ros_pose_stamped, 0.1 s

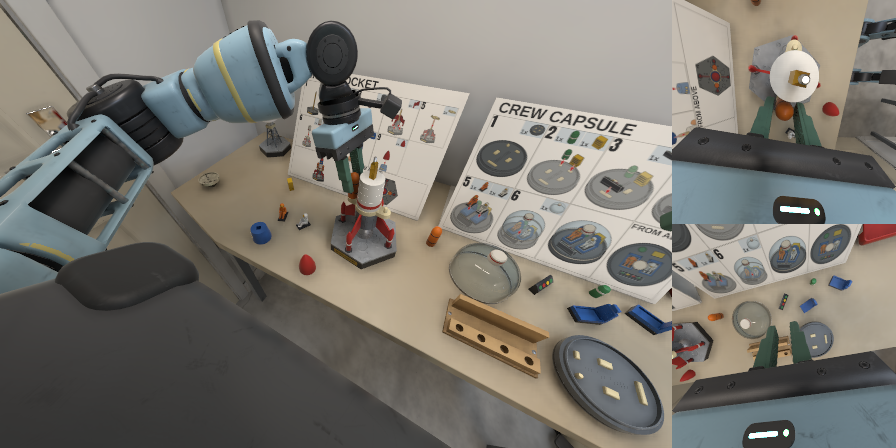R 548 -240 248, 26 0 -97, 0 -100 0, 18. L 527 184 160, -4 -25 -97, -99 15 0, 28. Base. Camera 197 38 444, 57 32 -75, 49 -87 0
right_pose: {position: {x: 0.5484, y: -0.2400, z: 0.2476}, orientation: {x: -0.991, y: -0.001, z: -0.132, w: 0.002}}
right_gripper: {position: 0.0179}
left_pose: {position: {x: 0.5272, y: 0.1836, z: 0.1599}, orientation: {x: 0.647, y: -0.751, z: 0.085, w: 0.098}}
left_gripper: {position: 0.0281}
base: {forward: 0.0000, left: 0.0000, turn_left: 0.000}

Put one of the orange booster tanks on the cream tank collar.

right_pose: {position: {x: 0.5484, y: -0.2399, z: 0.2476}, orientation: {x: -0.991, y: -0.001, z: -0.132, w: 0.002}}
left_pose: {position: {x: 0.5272, y: 0.1835, z: 0.1598}, orientation: {x: 0.647, y: -0.751, z: 0.084, w: 0.098}}
left_gripper: {position: 0.0380}
base: {forward: -0.0001, left: 0.0001, turn_left: 0.000}
